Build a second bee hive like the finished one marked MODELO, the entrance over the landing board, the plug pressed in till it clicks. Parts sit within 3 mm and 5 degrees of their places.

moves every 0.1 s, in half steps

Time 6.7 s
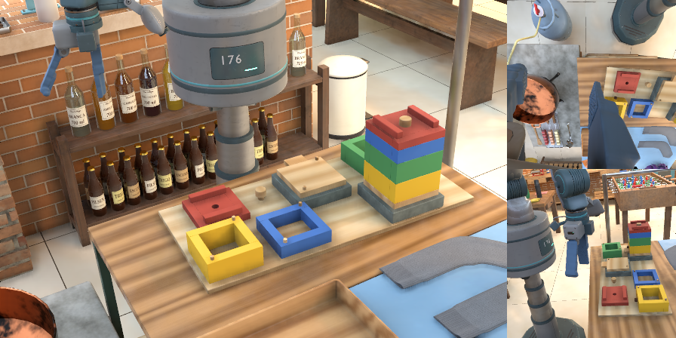C531 R418642556500600500598500521090e450520626

R503498504500500500497
R509506496
R522518485500498500490
R540536469500494500500
R556554456500492500492
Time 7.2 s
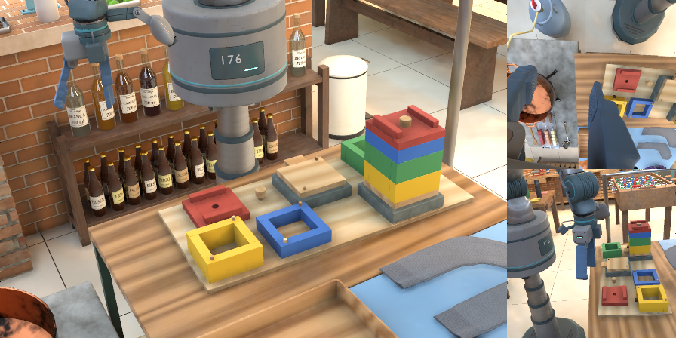C531 R423648551500600500597500524076e452523622

R567566448500492500500
R573572442497492501492
R574574440497492501500
R576574441498492499492
R576574441498490499500
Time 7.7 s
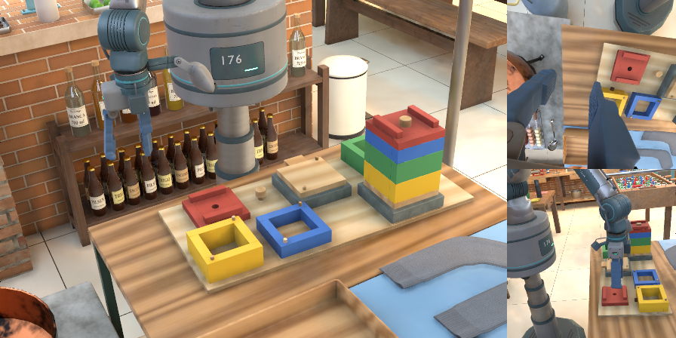C531 R443668535500600501595500531057e459539606

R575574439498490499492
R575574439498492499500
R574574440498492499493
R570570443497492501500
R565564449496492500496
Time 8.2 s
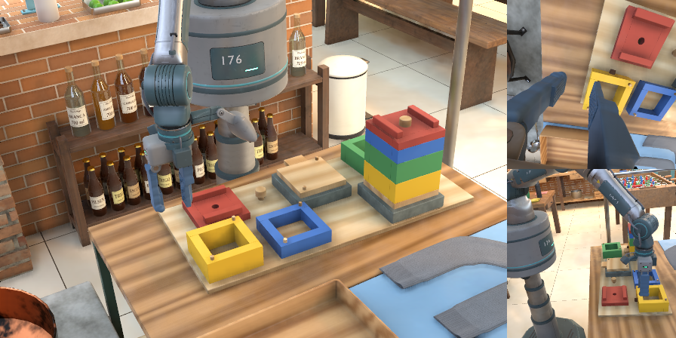C531 R460686520500600501593500538042e469563594

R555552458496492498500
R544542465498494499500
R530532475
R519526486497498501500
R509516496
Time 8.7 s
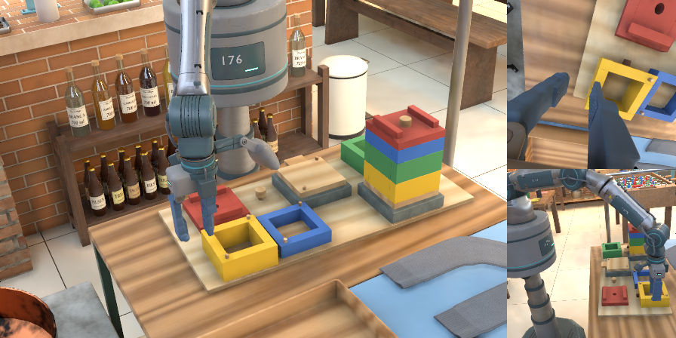C531 R471699511500600501591500542038e475580590

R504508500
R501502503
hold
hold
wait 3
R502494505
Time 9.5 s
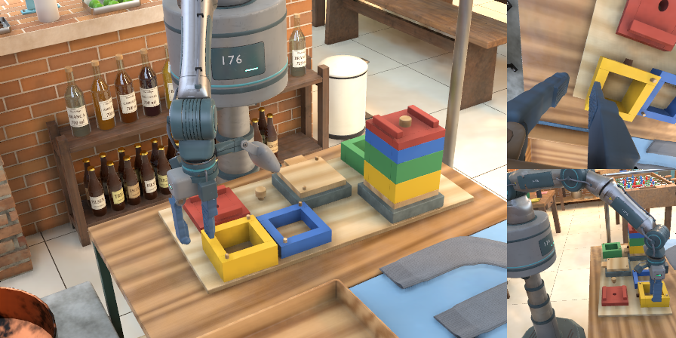C531 R471700511500600500591500542038e475582590

hold
R503494504
hold
hold
R521498507500502500500
R538502510
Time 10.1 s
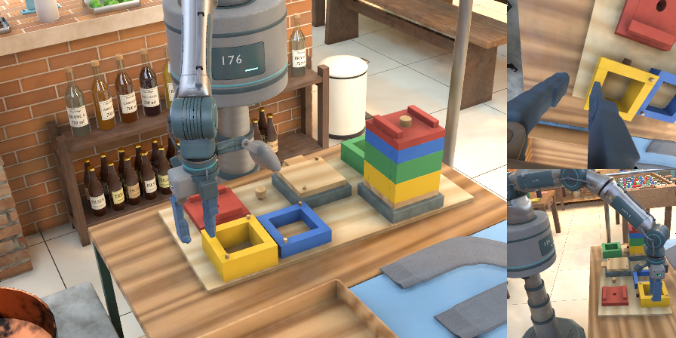C531 R472700511500600500591500541038e476581590

R541514509500502500500
R528528507
R513540505500502500500
R504542505
R500536504
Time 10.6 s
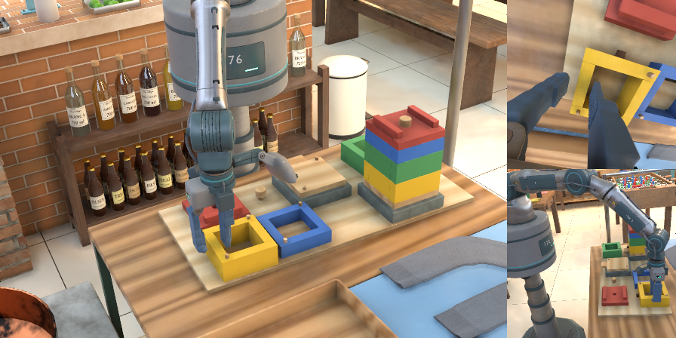C531 R478708512500600501592500540038e480587589

R501526503498500499500
R501512503
hold
hold
R503498504500500500462
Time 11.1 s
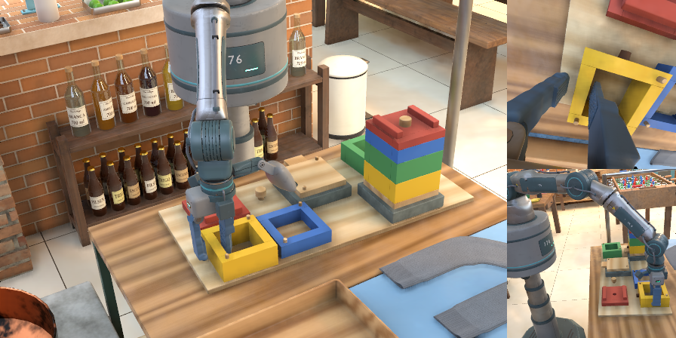C531 R478712512500600500592500540038e479590589

hold
hold
hold
hold
hold
R493488501
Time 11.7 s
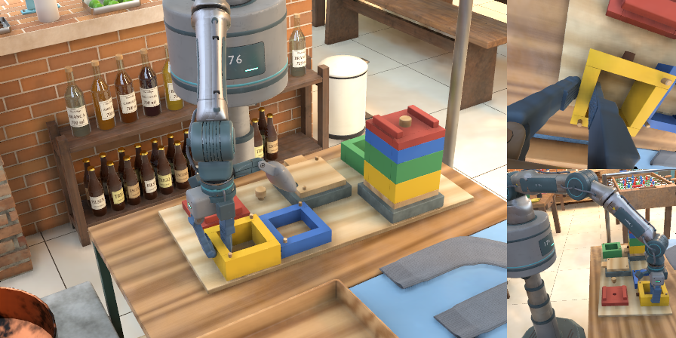C531 R479712512500600500592500540020e480591589

R487478499
R490462501
R496444503
R501418503
R504402505
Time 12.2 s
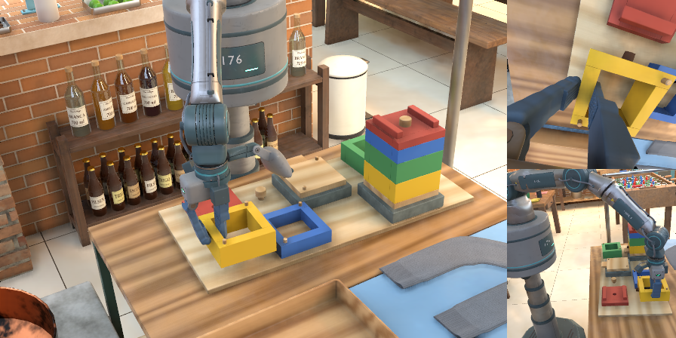C531 R476701512500600500592500540019e478580590

R519402524
R537418548
R558450573
R572480590
R576494599503498499500
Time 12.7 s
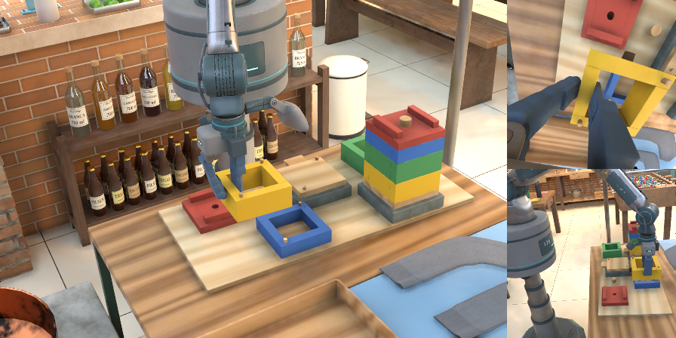C531 R485685523500600499592500540019e485555596

R577494600
R576494599
R576496599501498498500
R577496597
R575496596
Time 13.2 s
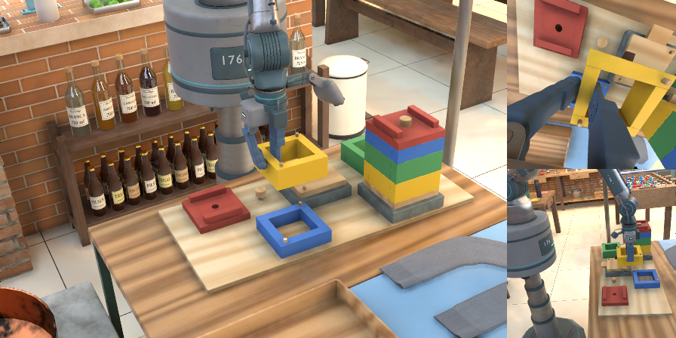C531 R508685551500600499591500542019e498541605

R568496588
R559498576
R545510559
R530522541502498501500
R514528524
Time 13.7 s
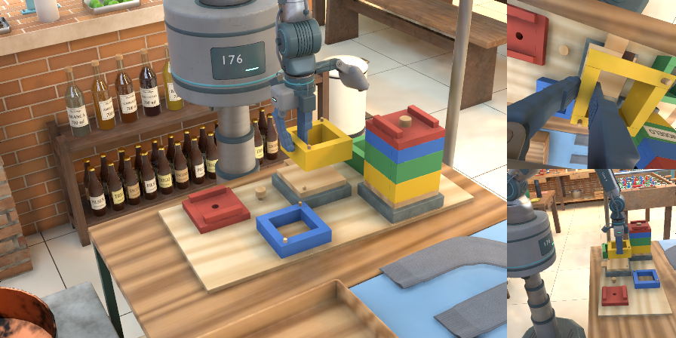C531 R522687569499600500591501542020e509538610

R506522510501500498500
R501510503
hold
hold
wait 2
R497498501
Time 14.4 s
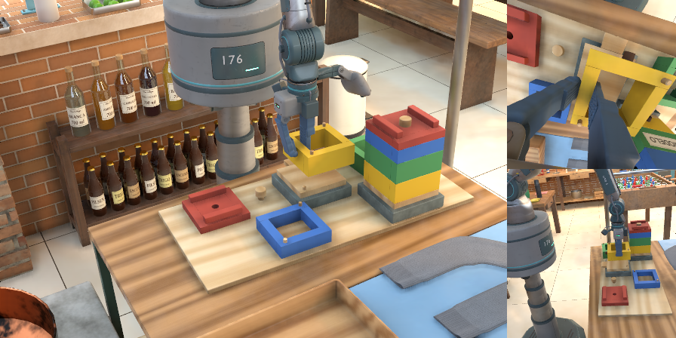C531 R523691570500600500591500542019e510540609

hold
R497498501
hold
hold
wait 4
R492500502
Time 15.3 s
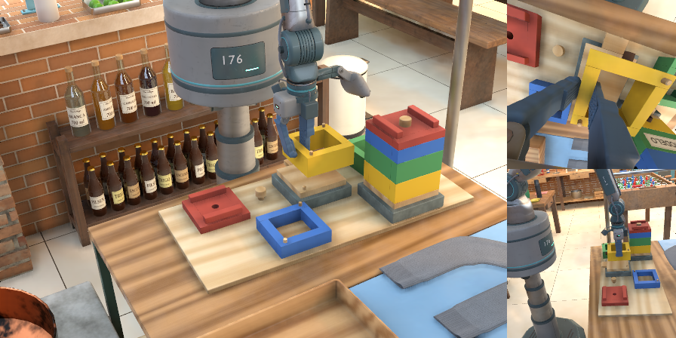C531 R523691570500600500591500542019e510540608

R486506504
R484512505
R484514505
R488516505
R491518504
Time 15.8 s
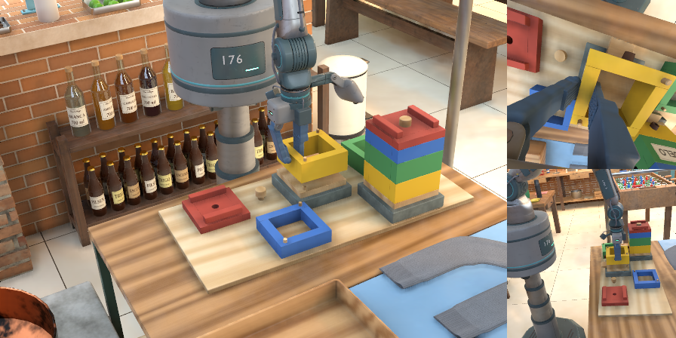C531 R520696571500600500591500542019e508543606

R496518503
R499514502
R499510502
R499510502
R499510502
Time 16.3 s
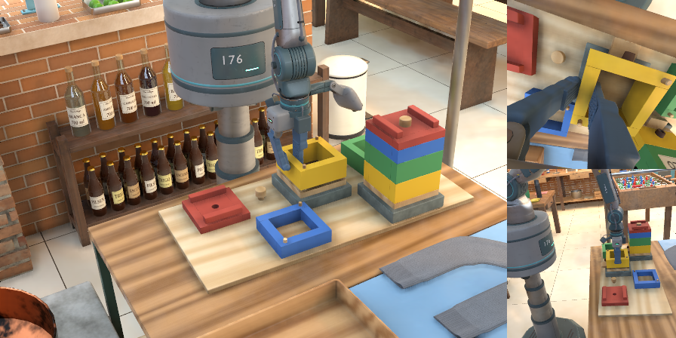C531 R519700571500600500591500542019e509547604

R499508502
R499504502
hold
hold
hold
R499498502
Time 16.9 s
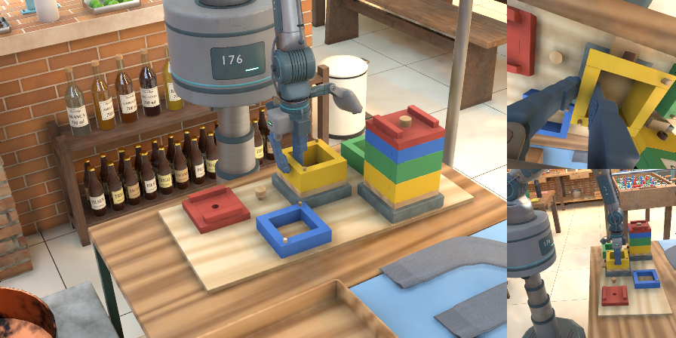C531 R519701571500600500591500542019e509548604

R499500502
hold
R499496502
hold
hold
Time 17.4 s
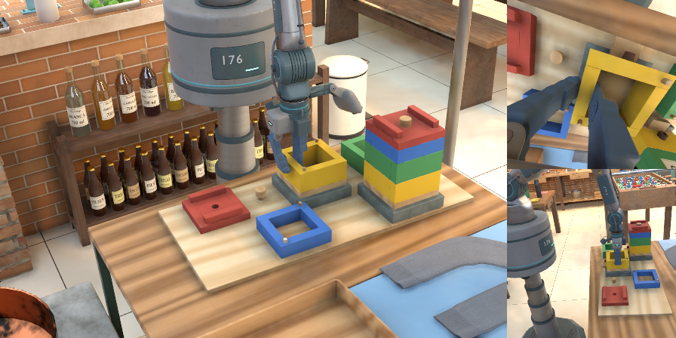C531 R519701571500600500591500542019e509548604

hold
hold
hold
R499498502500500500515
hold
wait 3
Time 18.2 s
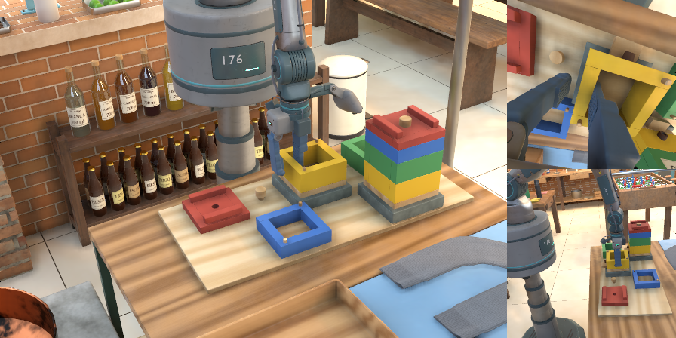C531 R519701571500600500591500542035e509548604

hold
R503494504
R506486506
R504468505
R504452505
R524440518500498500500
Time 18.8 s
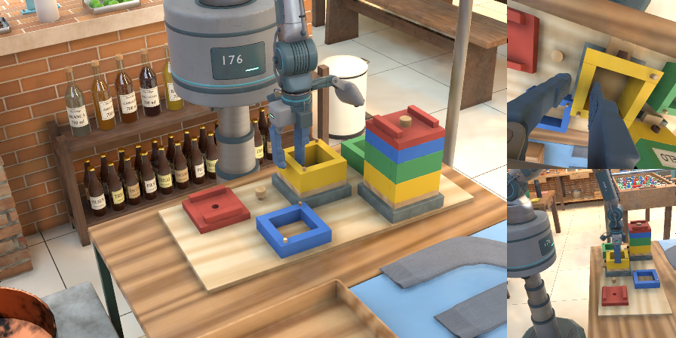C531 R520697571500600500591500542035e509543606

R552442538
R582462554500498500500
R598488566500496500500
R604500571500494500500
R604502571
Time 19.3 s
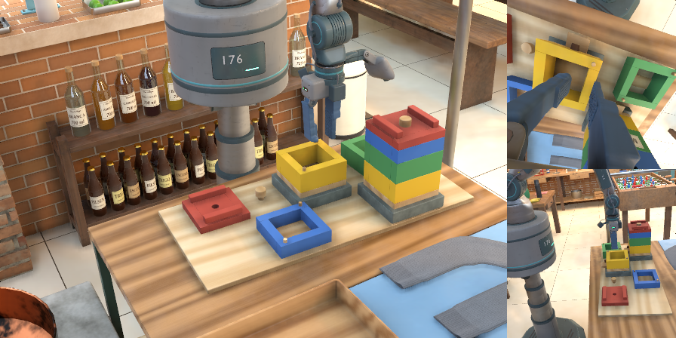C531 R542688586499600500589501545035e524536618

R597508565501496498500
R583520557
R556536540501498498500
R533548523
R515544510
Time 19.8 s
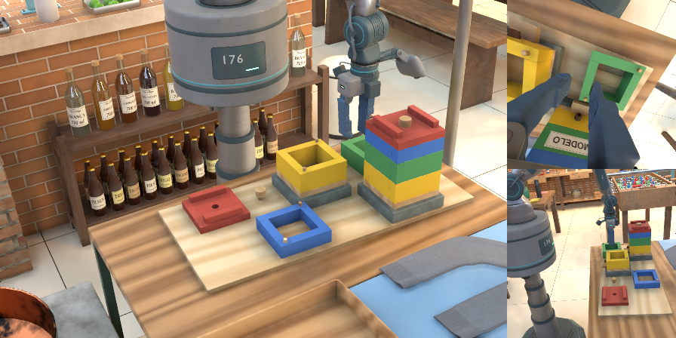C531 R561694598499600500588501547035e539543624

R504530505
R498516504
R496508503
hold
hold
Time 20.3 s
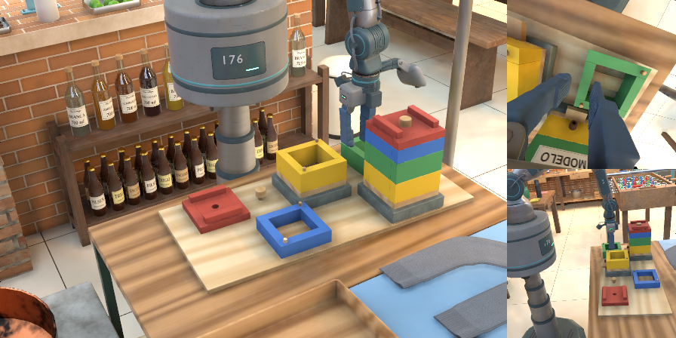C531 R562701599500600500588500547035e541547623

hold
R500514500
R501534498
R500544500
R499542502
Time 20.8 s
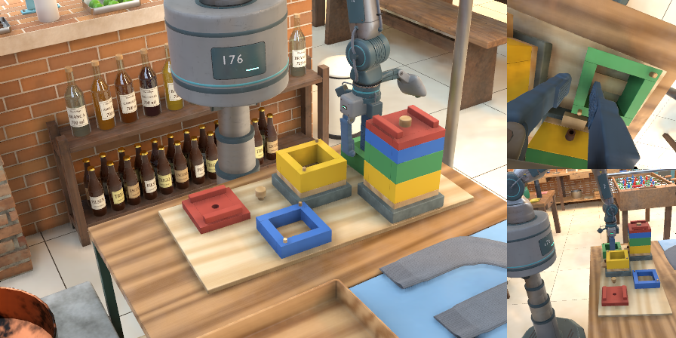C531 R563707598500600500588500547035e543552621

R496534503
R496526503
R497512501
hold
hold
R499496502500500500466
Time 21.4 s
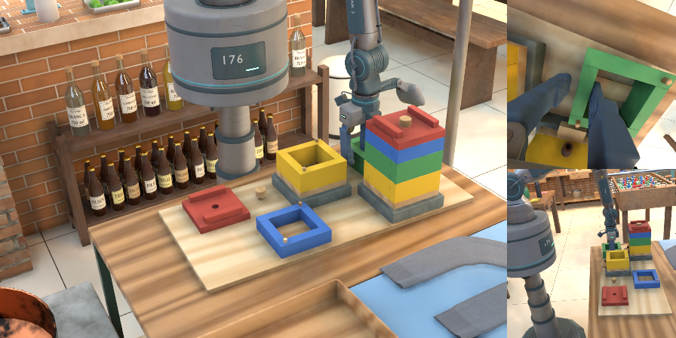C531 R562713599500600500588500547035e544558619

hold
hold
hold
hold
hold
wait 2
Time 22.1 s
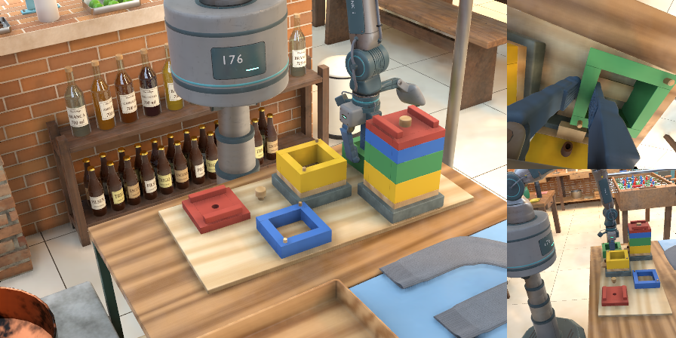C531 R563713599500600500588500547020e544558619

R497474501
R497446501
R499414502
R495392502
R475384495
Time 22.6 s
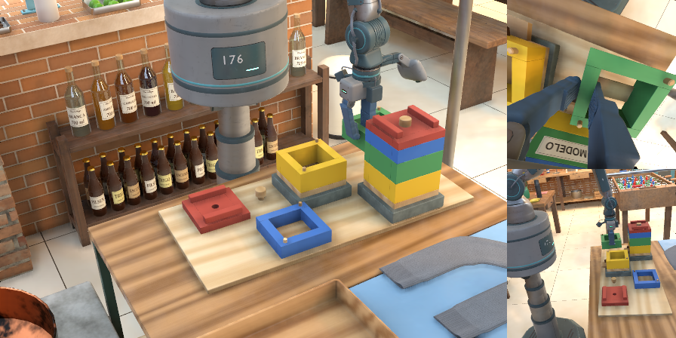C531 R562694598500600500588500547019e540544624

R448392487500502500500
R417420477500504500500
R393450466
R389468448502504501500
R396472431502504501500
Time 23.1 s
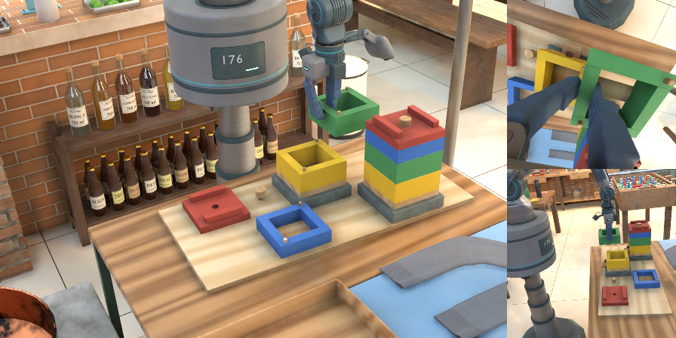C531 R538678589501600500590499544019e521527624

R416476420499504502500
R435482419499504502500
R452496430
R465510447
R480520471
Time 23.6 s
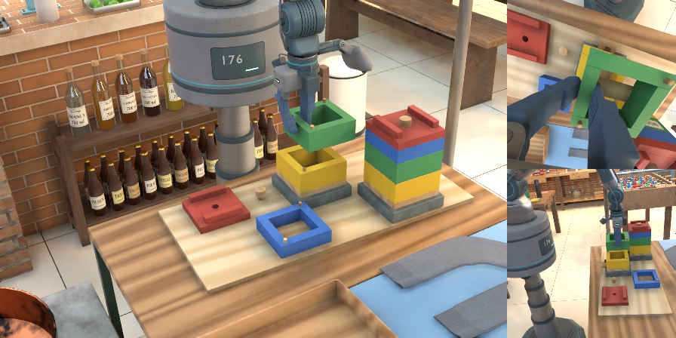C531 R523677571500600501590500543019e508529616

R492522489498502499500
R498514499
hold
hold
hold
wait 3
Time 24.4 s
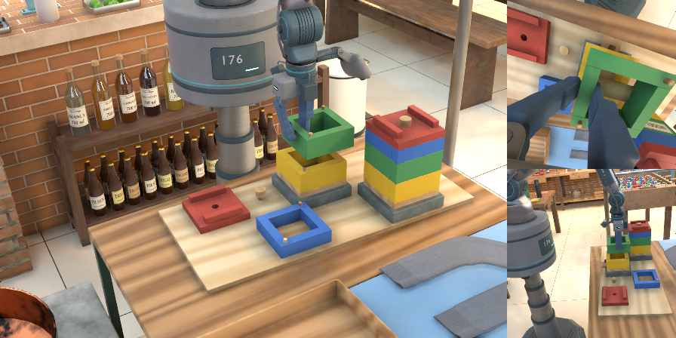C531 R523680570500600500591500542019e508532613

R494502503
R486506504
R484510505
R485512506
R488516505
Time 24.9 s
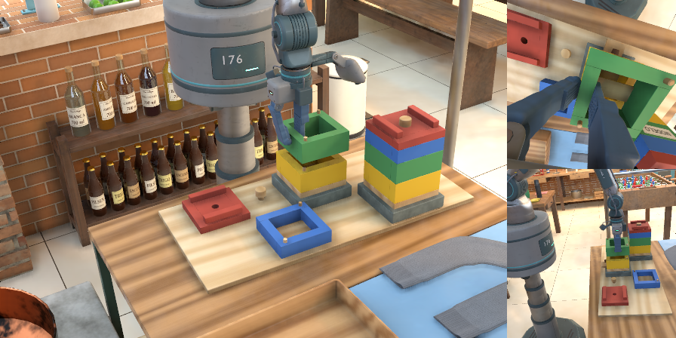C531 R520683570500600500591500542019e507534612

R491516504
R496516503
R498512504
R499510502
R499510502
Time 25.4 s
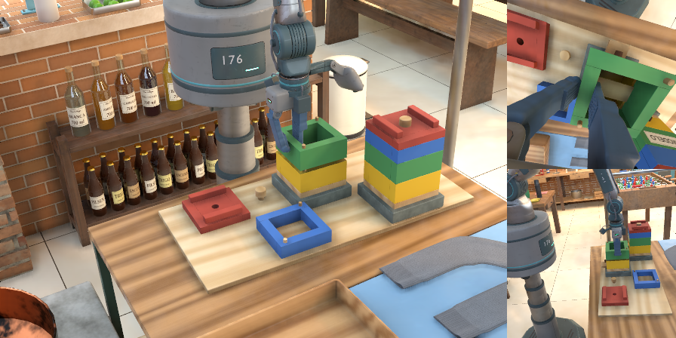C531 R519688571500600500591500542019e507537610

R499510502
R499510502
hold
hold
R499496502
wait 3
R499498502500500500515
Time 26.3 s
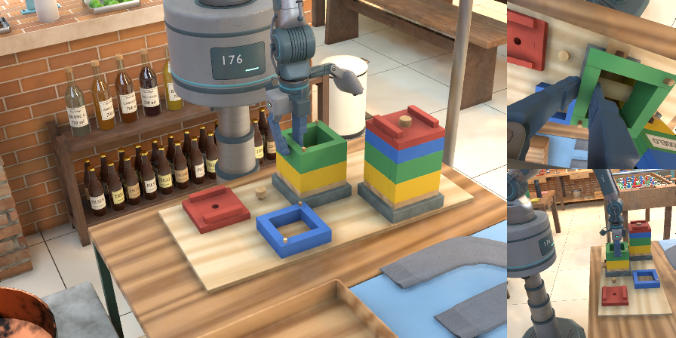C531 R519690571500600500591500542019e507539609

hold
hold
hold
hold
hold
R503496504
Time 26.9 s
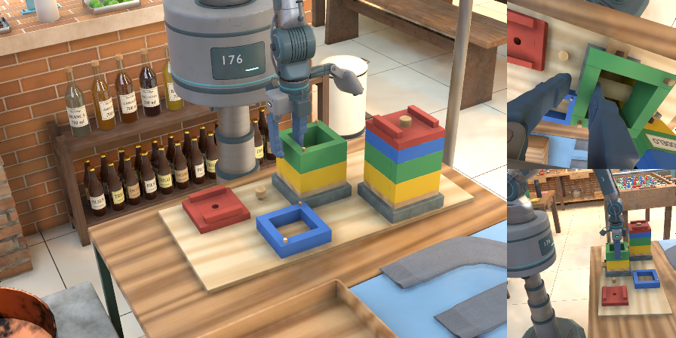C531 R519690571500600500591500542035e507539609

R506490506
R504474505
R501454503500498500500
R499430497500494500500
R498418487500486500500
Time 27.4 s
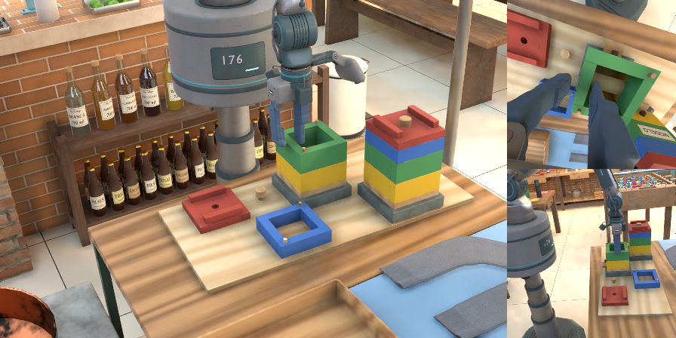C531 R520683571500600500590500543035e506532613

R499444465500468500500
R499484444500448500500
R497512435502438501500
R498518433500436500500
R499518436500438500500
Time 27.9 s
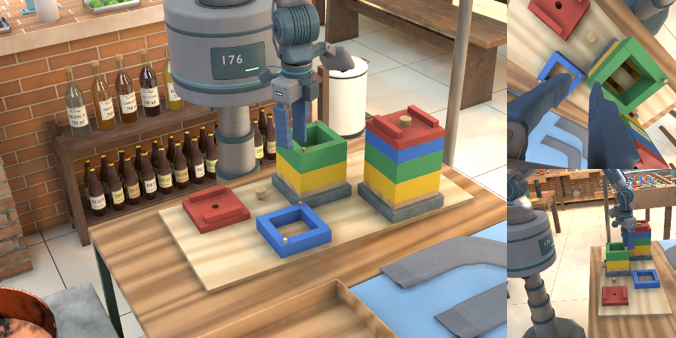C531 R520676556500600500561500579035e504535610

R498516437500438500500
R497518435498436499500
R497518435498436499500
R497518435498438499500
R497518435498438499500
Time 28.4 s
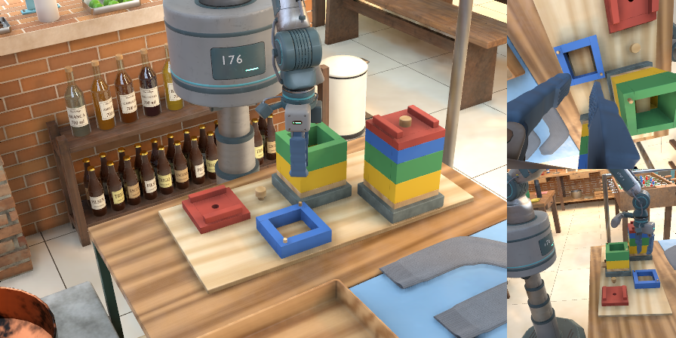C531 R520681538500600501506499600035e503548602

R499520436497438501500
R500524438497440501500
R499544452498452499500
R500562468498468499500
R499566486497484501500
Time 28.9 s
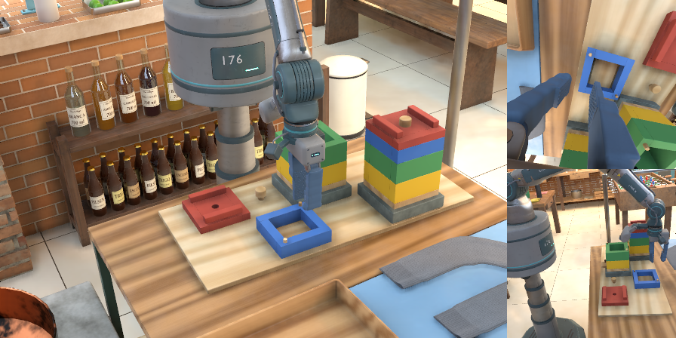C531 R520690524500600501461499592035e503567595

R499556497
R500540504
R499526502
R499516502
R499508502
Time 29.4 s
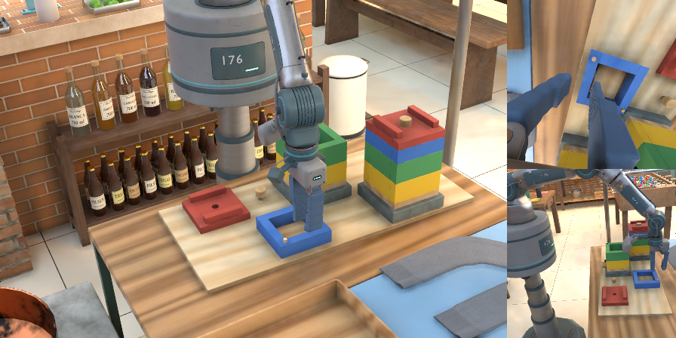C531 R520702523500600500457500590035e504575593

hold
hold
hold
R488506500
R479516497500502500500
R480528498
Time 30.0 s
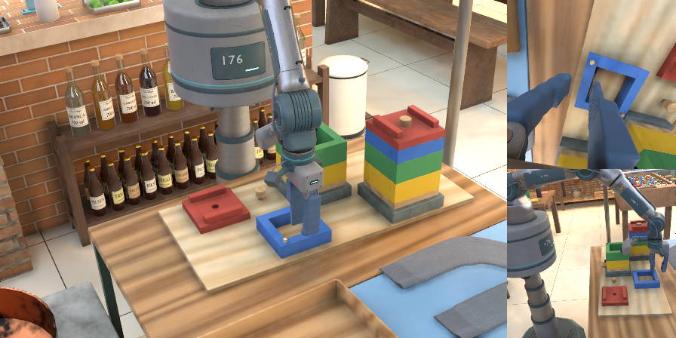C531 R517705522500600500458500591035e502578592

R491534500
R498538504
R501536503
R501530503
R501522503
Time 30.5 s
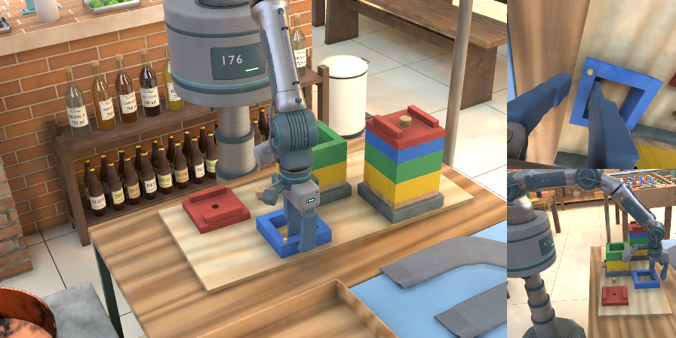C531 R516715522500600500458499591035e502587591

R501510503
hold
hold
R499496502500500500466
hold
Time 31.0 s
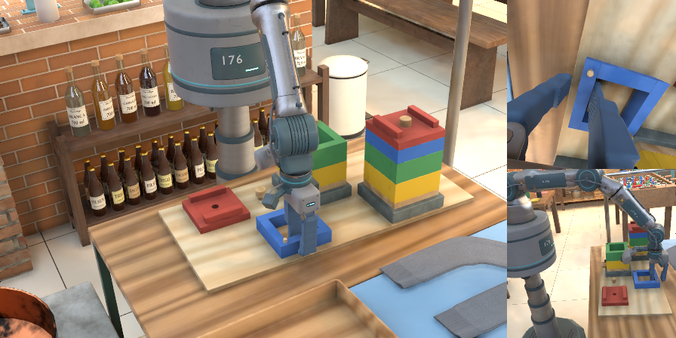C531 R516717522500600500458500591035e502588591

hold
hold
hold
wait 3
R500490496
R501480489
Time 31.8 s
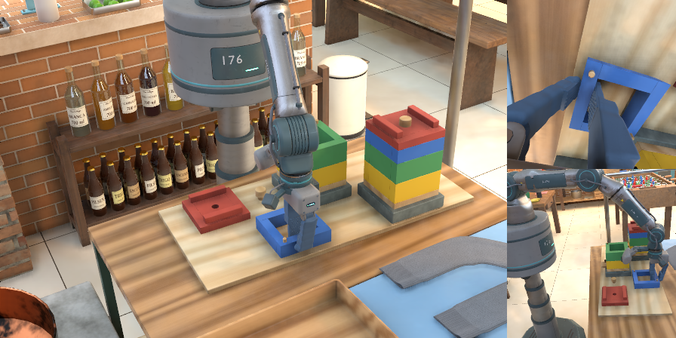C531 R517716522500600500458500591019e502588591

R502462492
R501442498
R502414501
R499392502
R499376502
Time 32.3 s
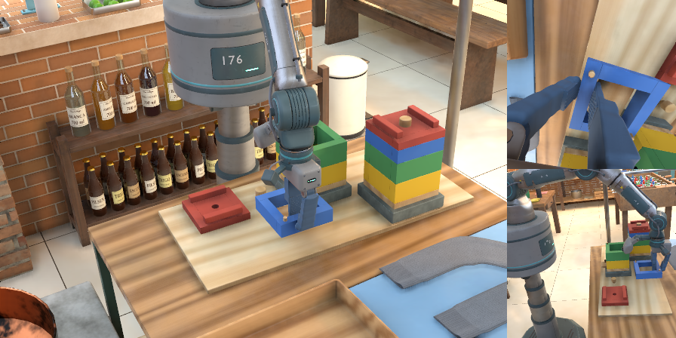C531 R517699520500600499458500591019e502574593

R500370504
R503368511
R505378523
R515412561
R525452599
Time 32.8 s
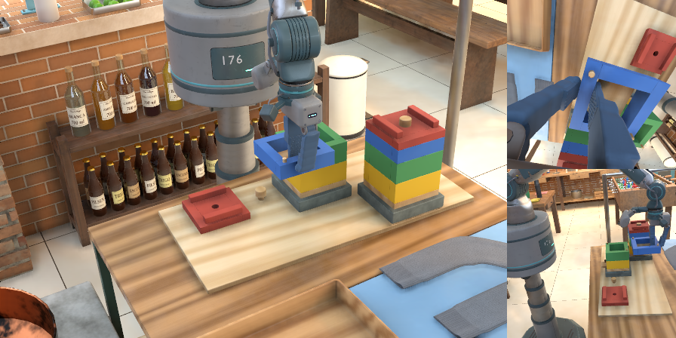C531 R518669526500600499458500591019e501547602

R532484620
R534502624
R531510618
R527510604
R522508588
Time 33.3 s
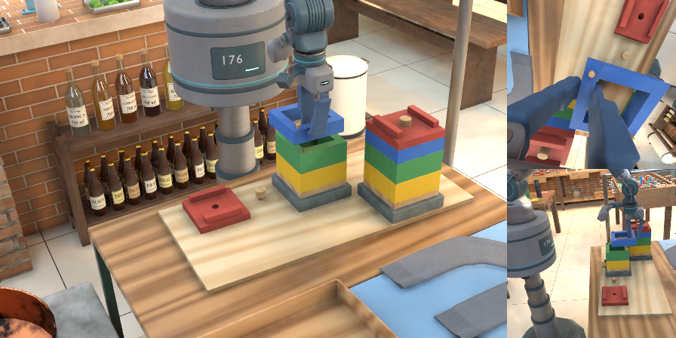C531 R526668554500600499458501591019e507531614

R516506570
R511508547
R505510528
R500506512
hold
